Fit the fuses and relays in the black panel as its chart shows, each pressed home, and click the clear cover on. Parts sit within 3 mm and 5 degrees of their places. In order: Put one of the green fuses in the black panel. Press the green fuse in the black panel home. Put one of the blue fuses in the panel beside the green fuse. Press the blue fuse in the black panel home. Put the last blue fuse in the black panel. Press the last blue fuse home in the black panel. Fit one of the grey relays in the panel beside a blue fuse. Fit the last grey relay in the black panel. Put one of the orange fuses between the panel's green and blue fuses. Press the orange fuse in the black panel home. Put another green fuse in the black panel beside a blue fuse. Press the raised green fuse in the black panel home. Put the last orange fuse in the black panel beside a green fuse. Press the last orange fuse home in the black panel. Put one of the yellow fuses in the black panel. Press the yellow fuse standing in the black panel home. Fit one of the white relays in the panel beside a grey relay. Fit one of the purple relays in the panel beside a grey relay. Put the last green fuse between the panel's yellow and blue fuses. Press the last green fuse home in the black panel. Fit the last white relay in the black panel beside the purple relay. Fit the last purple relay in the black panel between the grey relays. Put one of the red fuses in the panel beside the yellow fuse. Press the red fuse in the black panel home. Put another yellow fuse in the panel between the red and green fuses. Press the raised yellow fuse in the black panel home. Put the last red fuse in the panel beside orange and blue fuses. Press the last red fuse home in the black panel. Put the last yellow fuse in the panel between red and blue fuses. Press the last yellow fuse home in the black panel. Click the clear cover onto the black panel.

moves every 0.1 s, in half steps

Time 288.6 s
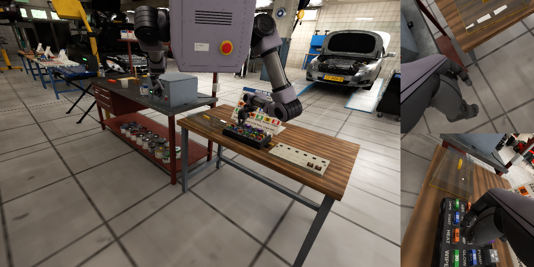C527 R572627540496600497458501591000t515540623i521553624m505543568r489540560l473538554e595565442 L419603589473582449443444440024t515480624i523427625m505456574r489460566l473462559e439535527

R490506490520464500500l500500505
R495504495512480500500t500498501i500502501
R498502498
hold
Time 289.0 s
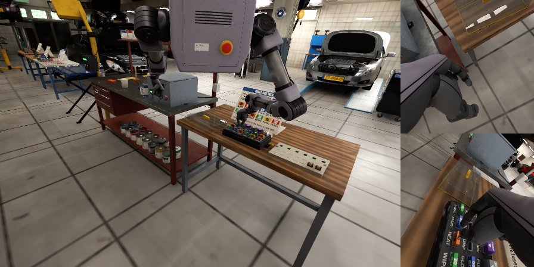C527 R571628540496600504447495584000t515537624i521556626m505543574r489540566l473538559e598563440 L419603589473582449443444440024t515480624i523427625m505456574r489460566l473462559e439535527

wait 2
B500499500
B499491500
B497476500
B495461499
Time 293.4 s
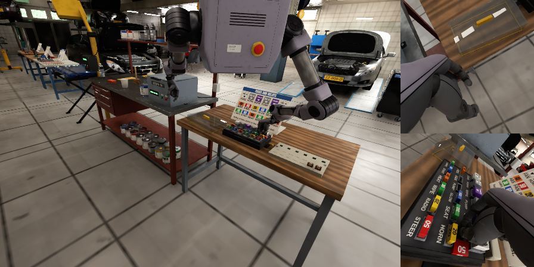C527 R607641533495600505447493585000t515540624i521556626m505543574r489540566l473538559e630560438 L448603590472582449443444440024t515480624i523427625m505456574r489460566l473462559e468535527

R507494495505502505500
R507498493
R504502497500498502500t500501500
R500506500t501504499
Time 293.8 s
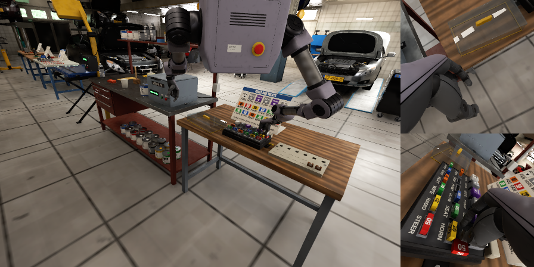C527 R609641532492599507448490585001t514533625i521556626m505543574r489540566l473538559e633558438 L448603590472582449443444440024t515480624i523427625m505456574r489460566l473462559e468535527

R500506500500500500500t501504499
R500506500t501503500
R500504500
R502502498
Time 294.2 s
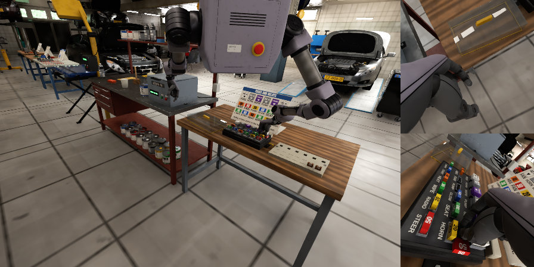C527 R609642532492599507448490585000t516539624i521556626m505543574r489540566l473538559e632558438 L448603590472582449443444440024t515480624i523427625m505456574r489460566l473462559e468535527

R503502495
R505502495
R507502493t499497500
R507502493
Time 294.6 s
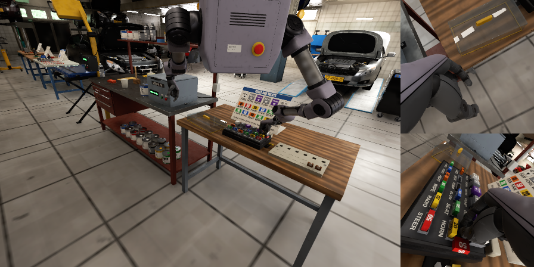C527 R610642531492599507448490585000t516540624i521556626m505543574r489540566l473538559e633557437 L448603590472582449443444440024t515480624i523427625m505456574r489460566l473462559e468535527

Rt499496500
Rt499496501
Rt499496501
Rt499496501
Rt499496501
R498502500
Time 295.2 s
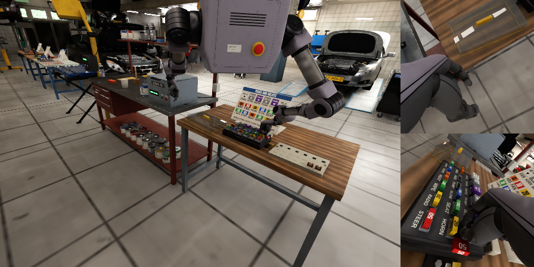C527 R610642531492599507448490585000t515538624i521556626m505543574r489540566l473538559e634557437 L448603590472582449443444440024t515480624i523427625m505456574r489460566l473462559e468535527

R496502503t499496501
R495502505
hold
R496504503t500498501
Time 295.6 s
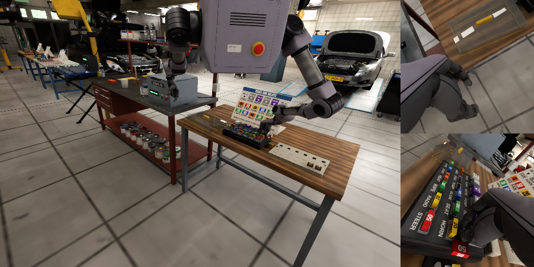C527 R609641531492599506448490585000t514535624i521556626m505543574r489540566l473538559e633557438 L448603590472582449443444440024t515480624i523427625m505456574r489460566l473462559e468535527

hold
R498504500t500500501
hold
Rt500501500
R500504498
R503504495t500501499
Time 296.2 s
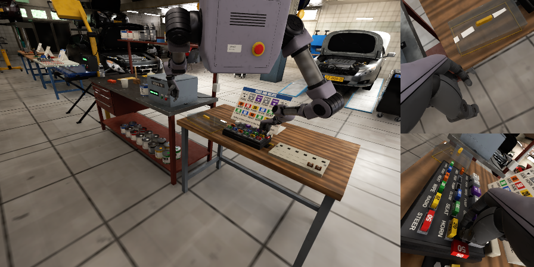C527 R609641531492600506448491585000t515536625i521556626m505543574r489540566l473538559e633557437 L448603590473582449443444440024t515480624i523427625m505456574r489460566l473462559e468535527

R503502495
R504500497
R502498498t500499500
R500496500
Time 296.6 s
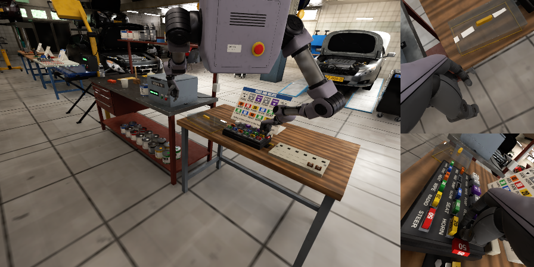C527 R610641530492599507448490585000t515537624i521556626m505543574r489540566l473538559e634556437 L448603590472582449443444440024t515480624i523427625m505456574r489460566l473462559e468535527

R500498500
hold
hold
Rt500501500
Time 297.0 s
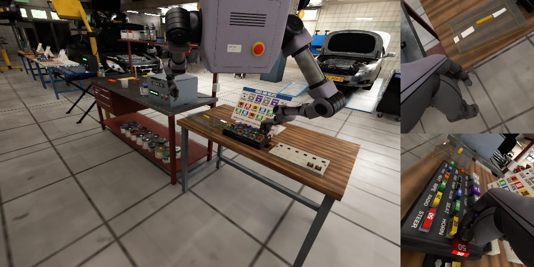C527 R610641530492599507448490585000t515537624i521556626m505543575r489540566l473538559e634556437 L448603590472582449443444440024t515480624i523427625m505456574r489460566l473462559e468535527

hold
R498498500
hold
hold
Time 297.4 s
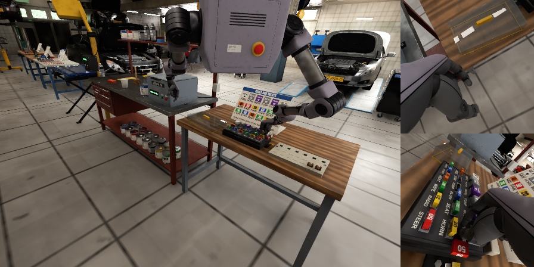C527 R610641530492599507448490585000t515538624i521556626m505543575r489540566l473538559e634556437 L448603590472582449443444440024t515480624i523427625m505456574r489460566l473462559e468535527

hold
R500498500
R500496500
hold
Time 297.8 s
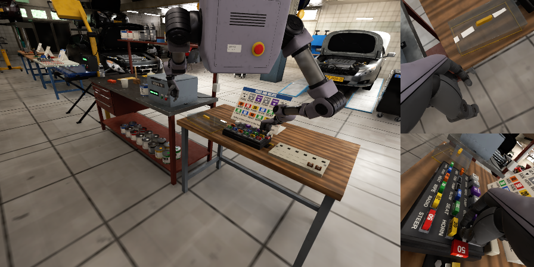C527 R610640530492599507448490585000t515538624i521556626m505543574r489540566l473538559e634556437 L448603590472582449443444440024t515480624i523427625m505456574r489460566l473462559e468535527

hold
hold
hold
R502500498
R504502497
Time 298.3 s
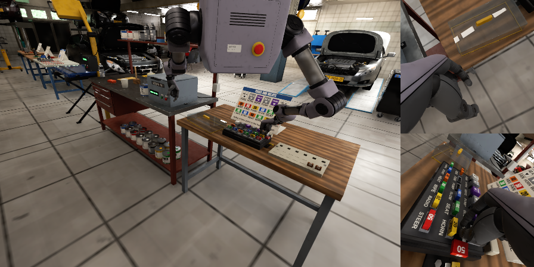C527 R610640530492599507448490585000t515538624i521556626m505543574r489540566l473538559e634556437 L448603590472582449443444440024t515480624i523427625m505456574r489460566l473462559e468535527

R502504498
R500504500
hold
R498502502
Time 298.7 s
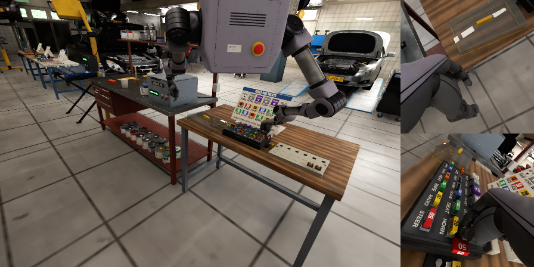C527 R610641530492599507448490585000t515538624i521556626m505543574r489540566l473538559e634556437 L448603590472582449443444440024t515480624i523427625m505456574r489460566l473462559e468535527

hold
R496500503
R496500503
R496500503
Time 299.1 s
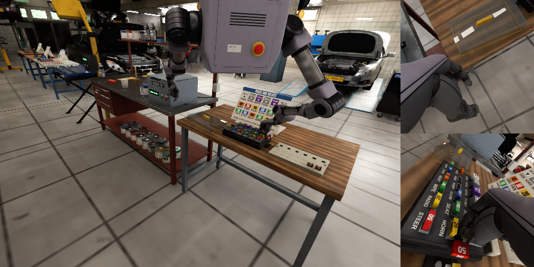C527 R609641531492599507448490585000t515538624i521556626m505543574r489540566l473538559e633557437 L448603590472582449443444440024t515480624i523427625m505456574r489460566l473462559e468535527

R496500503
hold
hold
hold
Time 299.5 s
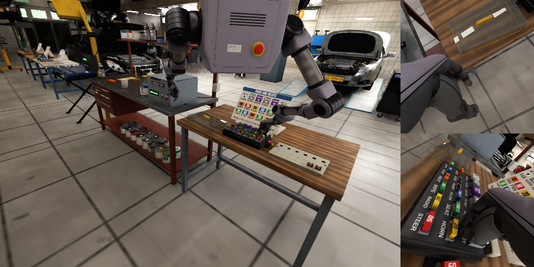C527 R609641531492599507448490585000t515538624i521556626m505543574r489540566l473538559e633557437 L448603590472582449443444440024t515480624i523427625m505456574r489460566l473462559e468535527

hold
hold
hold
hold
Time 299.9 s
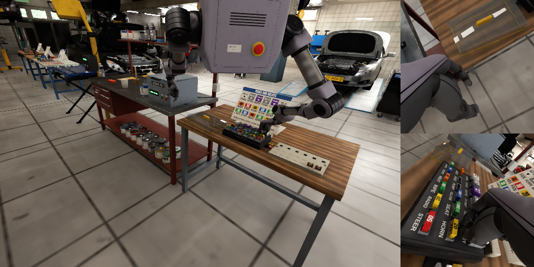C527 R609641531492599507448490585000t515538624i521556626m505543574r489540566l473538559e633557437 L448603590472582449443444440024t515480624i523427625m505456574r489460566l473462559e468535527

hold
R500488500t500499500i500501500
R498476500t500495500i500504500
R500462500t500492500i501508500
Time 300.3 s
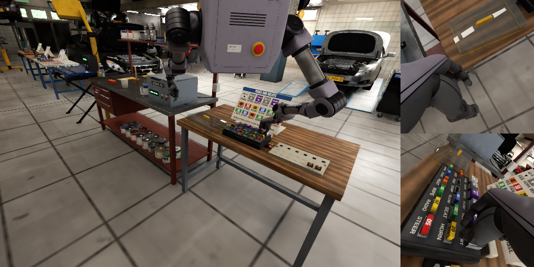C527 R609638531492599507448490585001t515535624i521558626m505543575r489540566l473538559e634556437 L448603590473582449443444440024t515480624i523427625m505456574r489460566l473462559e468535527

R502454500498504500500t500490500i501510500
R509464492490520500500t500489500i501511500
R513476483479538498500t500489500i501510500
R516488475473554497500
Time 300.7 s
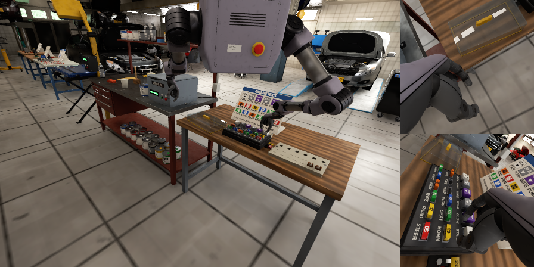C527 R611630528493600497466500594020t515522624i523571626m505543575r489540566l473538559e637552434 L448603590473582449443444440024t515480624i523427625m505456574r489460566l473462559e468535527

R519496472473566497500t500496500
R521502470477574494500
R520506468482580491500
R520508466492582489500
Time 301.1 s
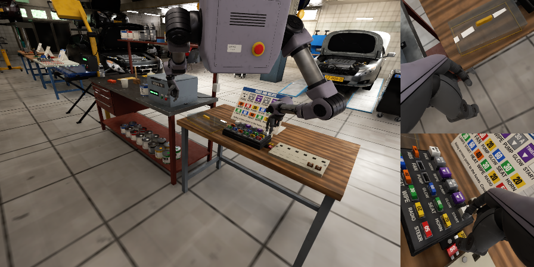C527 R616631521491599486522515596023t515520624i523573626m505543575r489540566l473538559e627556427 L448603590473582449443444440024t515480624i523427625m505456574r489460566l473462559e468535527

R520510466499578486500
R518516466505576485500
R516518466511574484500
R511520473513558485500
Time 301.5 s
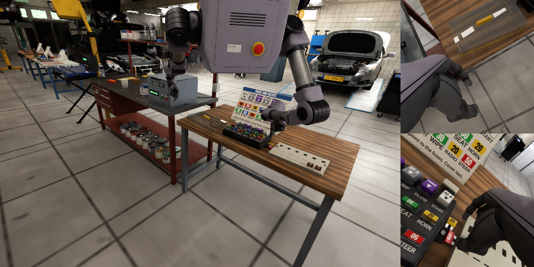C527 R620633514496600496571506570023t515520624i523573626m505543575r489540566l473538559e609560421 L448603590472582449443444440024t515480624i523427625m505456574r489460566l473462559e468535527

R507520482510538490500
R502514491507520495500
R499506496502506498500
hold
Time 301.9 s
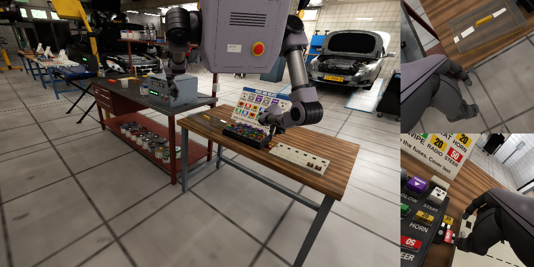C527 R620636513500600500580500560023t515520624i523573626m505543575r489540566l473538559e602561420 L448603590472582449443444440024t515480624i523427625m505456574r489460566l473462559e468535527

hold
R509542492500492500500t500502500i500499500
R514582487500484498500t501504500i500497500m500500499
R510576490500488500500t501509499i500492499m500500497r500500498l500500499
